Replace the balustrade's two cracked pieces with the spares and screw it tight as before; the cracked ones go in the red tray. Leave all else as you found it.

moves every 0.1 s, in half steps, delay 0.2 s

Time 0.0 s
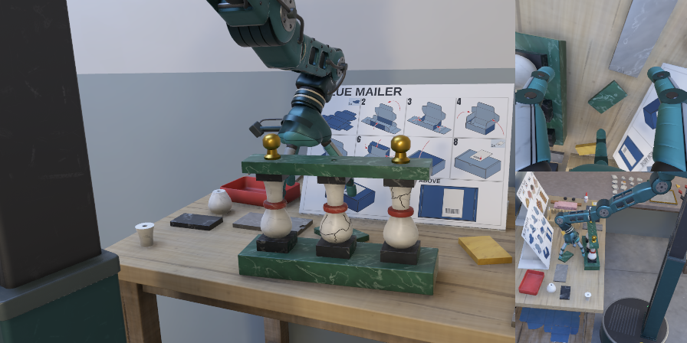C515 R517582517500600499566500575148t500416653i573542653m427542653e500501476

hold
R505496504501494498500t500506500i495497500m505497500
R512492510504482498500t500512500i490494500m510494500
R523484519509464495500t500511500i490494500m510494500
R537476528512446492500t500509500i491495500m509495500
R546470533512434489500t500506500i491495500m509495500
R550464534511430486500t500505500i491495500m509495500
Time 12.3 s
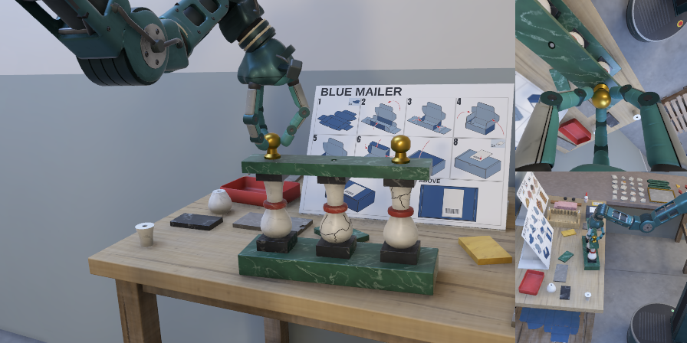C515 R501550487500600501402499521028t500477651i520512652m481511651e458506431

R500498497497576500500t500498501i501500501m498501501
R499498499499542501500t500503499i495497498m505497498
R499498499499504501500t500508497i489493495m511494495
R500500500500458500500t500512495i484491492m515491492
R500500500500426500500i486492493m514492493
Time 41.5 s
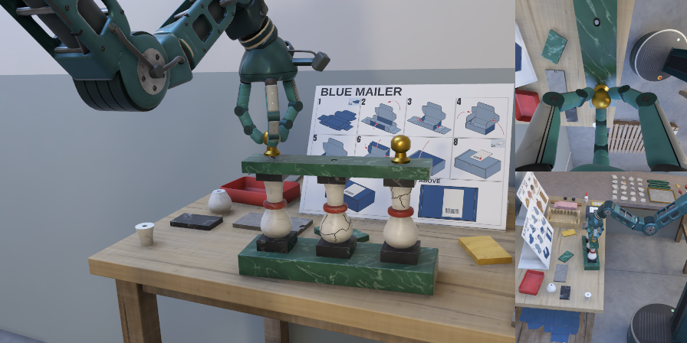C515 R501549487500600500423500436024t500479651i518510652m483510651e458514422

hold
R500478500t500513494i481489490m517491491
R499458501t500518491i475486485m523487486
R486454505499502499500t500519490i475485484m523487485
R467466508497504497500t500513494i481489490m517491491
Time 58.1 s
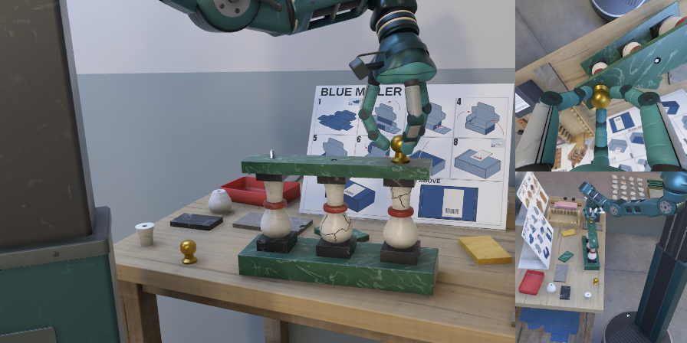C515 R550550468500600500494500600032t500475653i521512652m479512652e486494461

R500502500500490500500t500503500i497499500m503498500
R500498500500456500500t500502500i496498499m503498499
R500498500500436500500t500506497i490494495m509495496
R498500499500422500500t500511495i484491492m514492493
R500500500500404500500
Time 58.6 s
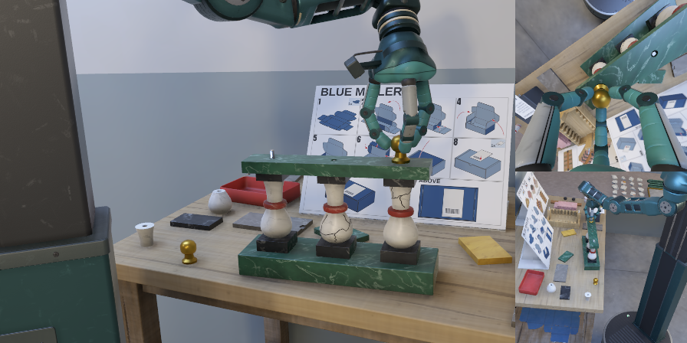C515 R550550468500600500492500600027t500478652i519511652m481511652e488491461

R500500500501388498500i486492493
R498500499501382498500
R498500499500382497500m512493494
R500500500500382497500
R501498498501398498500t500506497i491495495m508495496
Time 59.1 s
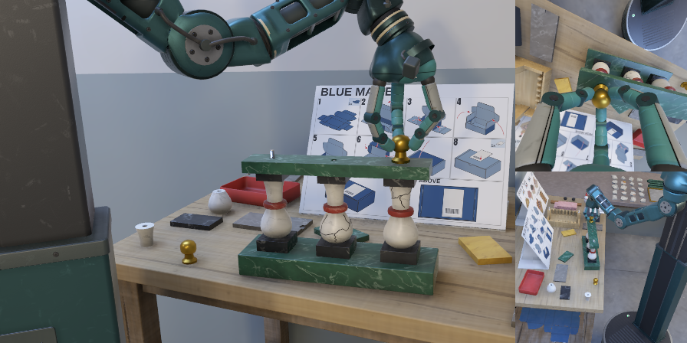C515 R550550468499600500413499549024t500479651i518510651m482510651e476509455

R501498498501442498500t500501499i498499499m502499499
R501498498501496498500t500499500i501500500m499500500
R500500500500556500500t500499500i501501500m499501500
R500500500500598503500t500499500
R500500500500616503500
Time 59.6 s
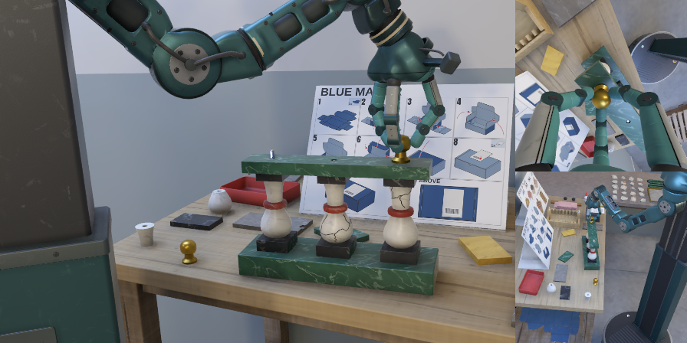C515 R550550468500600500400500502027t500478651i519511652m481511652e473515449

R500502500499618502500
R500500500497618500500
R498500499497614500500
R498498499499596502500
R498498499499580502500
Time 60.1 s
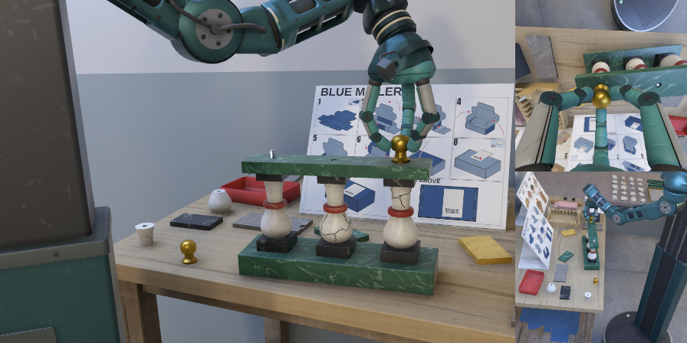C515 R550550468500600501445499583029t500477651i520512652m480511651e480504458

R500498500499570502500t500500501i499499501m500500501
R498500499499544502500i498499500m501499500
R498498499499512502500t500505498i492495497m508496497
R500500500500472500500t500509496i487492493m513493494
R500500500500442500500t500510496i486492493m514492493
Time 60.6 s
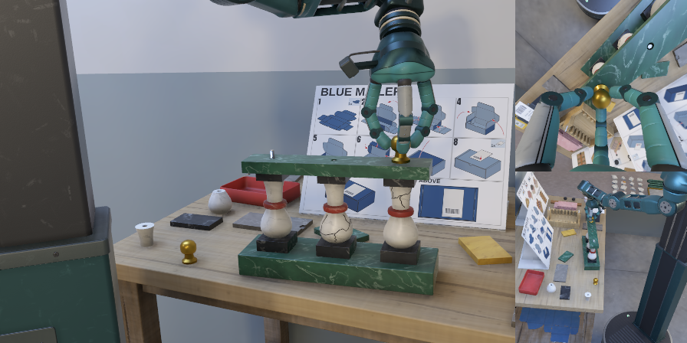C515 R550550468500600500512500599029t500477652i520511652m480511652e491485461

R498498499500430500500t500509496i486492492
R500498500501414498500
R500500500501394498500
R498498499501384498500
R498498499501382498500
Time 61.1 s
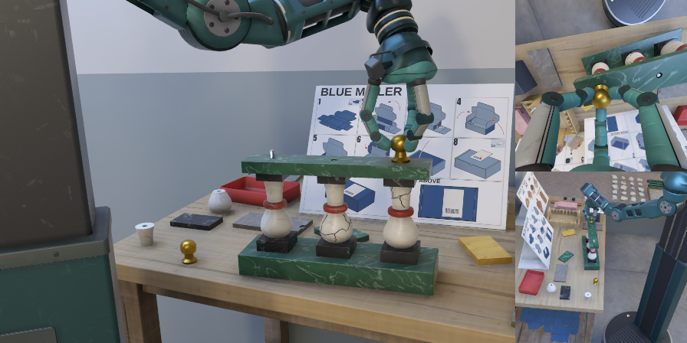C515 R550550468499600500452499588024t500480651i518511651m482510651e482500459

R500498500500382497500
R500498500500384497500t500508497i488493494m511493494
R501498498501418498500t500503499i494497498m505497498
R501498498t500499500i499500500m499500500
R501498498500528500500t500499500i501500500
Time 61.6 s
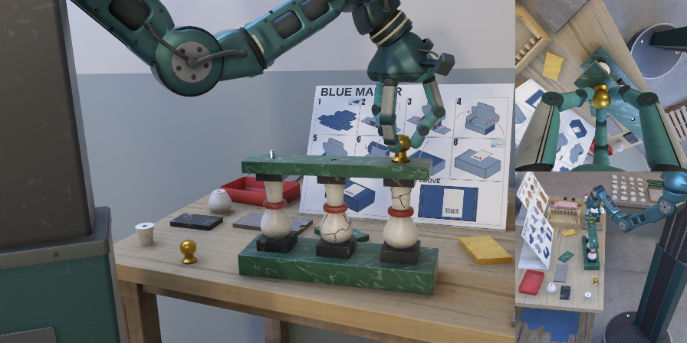C515 R550550468500600500400500500025t500479651i518511651m482510651e473514451

R498500499499582502500
R499500502500610503500
R500502500499618502500
R500500500499618502500
R500500500499618502500
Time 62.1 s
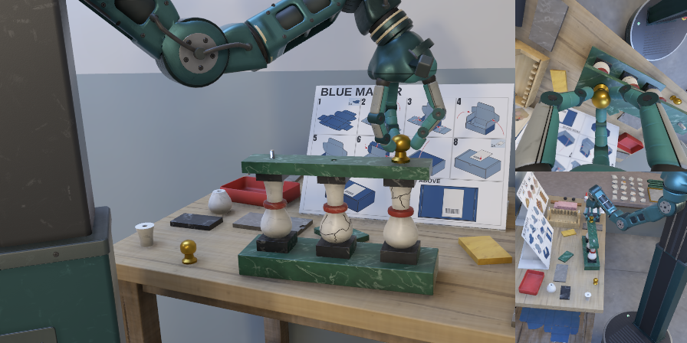C515 R550550468499600501414499552028t500478651i520511652m481511651e475511453

R498500499497604500500
R498498499497586500500
R500498500499576502500
R500498500500558500500t500498501m499500500
R498498499500530500500t500503499i494497498m505497498
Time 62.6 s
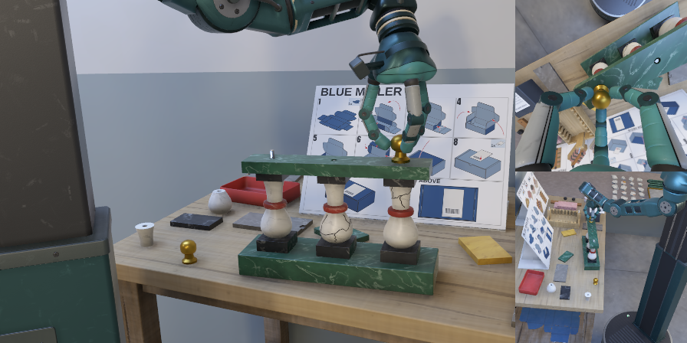C515 R550550468500600500486500599028t500478651i520511652m481511651e486494460

R498500499502492501500t500508497i488493495m511494495
R500500500500454500500t500507497i490494495
R498500499500434500500t500507498i490494496
R498500499500424500500t500507497i488493494m510494495
R500500500500404500500t500506498i490494496m509495496
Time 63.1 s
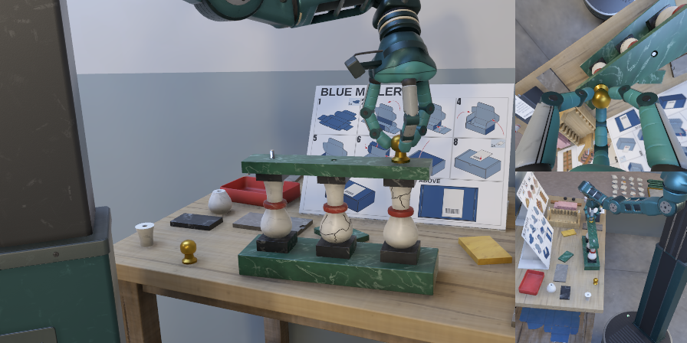C515 R550550468500600500491500600025t500479651i518511651m482510651e488490461

R500500500501388498500t500508497i488493494m511494495
R498500499501382498500t500509496i486492493m513493494
R498500499500382497500t500510496m514492494
R500500500500382497500
R501498498501396498500i486492493m514492493
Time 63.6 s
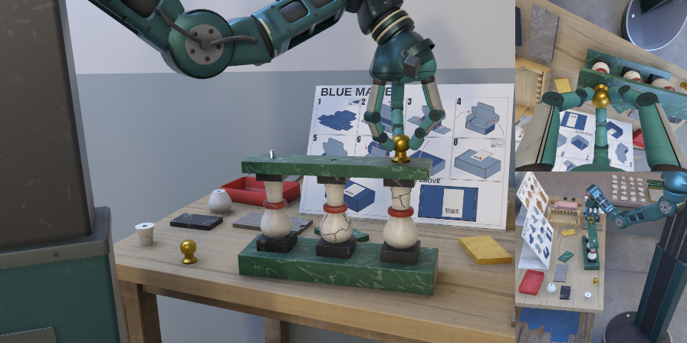C515 R550550468499600500413499549024t500479651i518510651m482510651e477509455

R501498498501442498500
R501498498501482498500
hold
hold
Rt500506498i490494496m509495496
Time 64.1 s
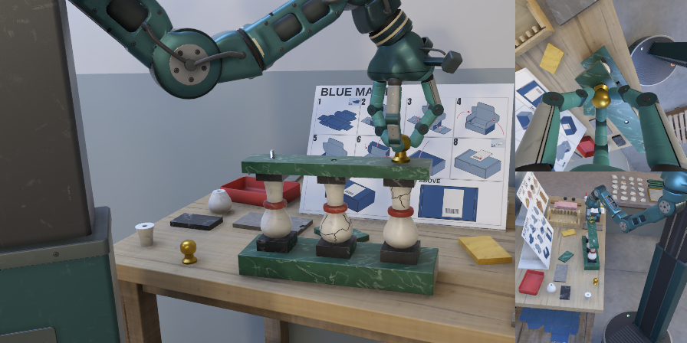C515 R550550468500600500400500492024t500479651i518510651m482510651e473515449

R501500498500510500500t500501499i498499499m502499499
R498500499502550501500t500499500i501500500m499500500
R498500499500592503500t500499500i501501500m499501500
R500502500499614502500t500499500
R500502500497618500500
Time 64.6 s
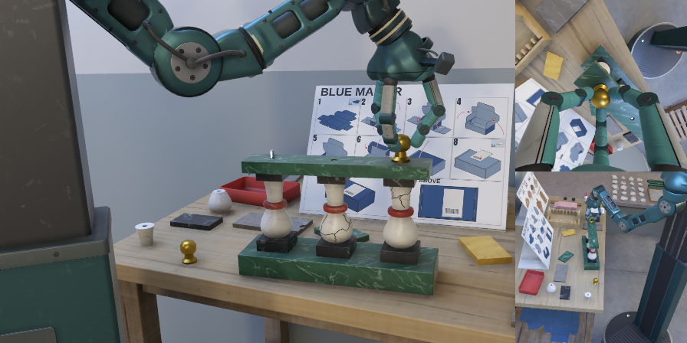C515 R550550468500600501401499517027t500478652i519511652m481511652e473514450

R500500500499618502500
R500498500499616502500
R500498500499600502500t500501500
R500498500499584502500m501499499
R500500500500574500500t500500501i499500501m501499501
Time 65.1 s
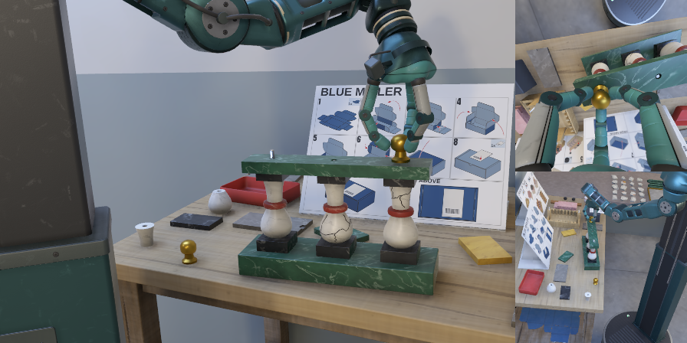C515 R550550468500600501469499595029t500477652i520511652m480512652e482501459

R500500500500548500500t500501500i498499499m502499499
R498500499500516500500t500506498i492495497m508495497
R500498500500474500500t500511495i486492493m514492493
R500500500500440500500t500511495i485491492m515491492
R500498500500424500500m514492493
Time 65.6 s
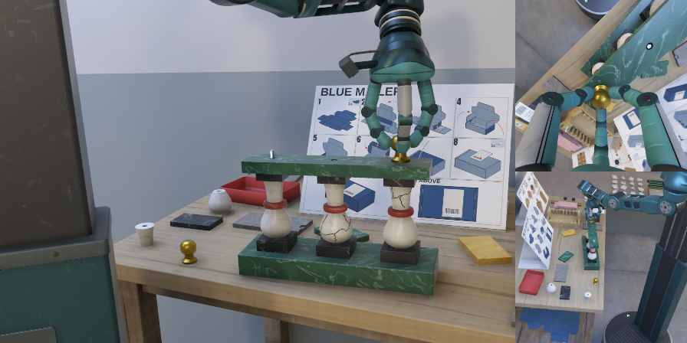C515 R550550468500600500512500599027t500478652i519511652m481511652e491485461

R500498500501410498500
R500498500501394498500
R498498499500384497500
R498498499500382497500
R498498499500382497500
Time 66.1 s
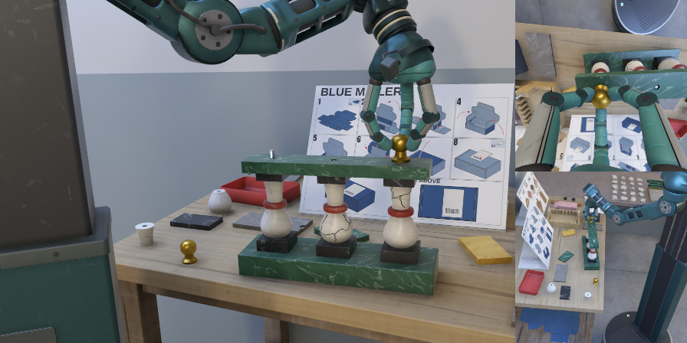C515 R550550468499600501433499574024t500480651i518510651m482510651e480504458

R500498500501386498500t500508496i488493494m512493494
R500496500501422498500t500503499i495497498m505497498
R501496498501472498500t500499500i501500500m499500500
R500498500500534500500t500499500
R498500499500586503500t500499500i501501500m499500500
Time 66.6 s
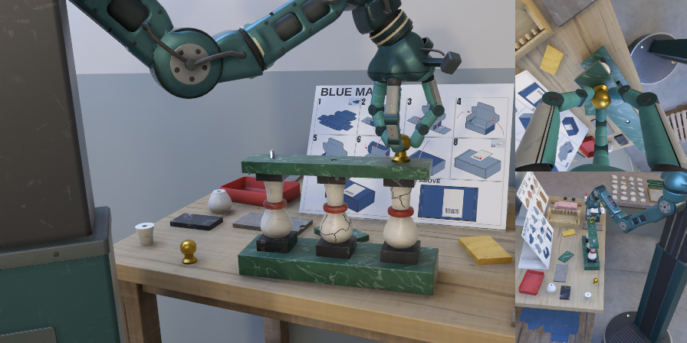C515 R550550468500600500400500493025t500479651i518511652m482511652e473514450

R497502500500610503500
R500502500499618502500
R500500500497618500500
R500498500497618500500
R500498500499604502500
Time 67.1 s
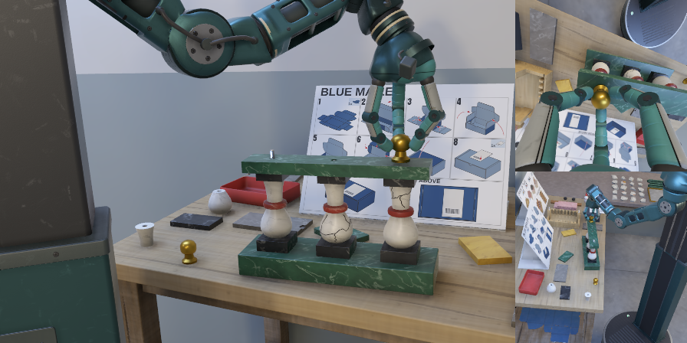C515 R550550468499600501430499571029t500477652i520511652m480512652e477509456

R500498500500586500500m501500499
R500500500500578500500t500499501i500500501m500500501
R498500499499554502500t500500501i499499500m501499500
R498498499499522502500t500505498i492496497m507496497
R500500500500482500500t500511495i486492493m514492493
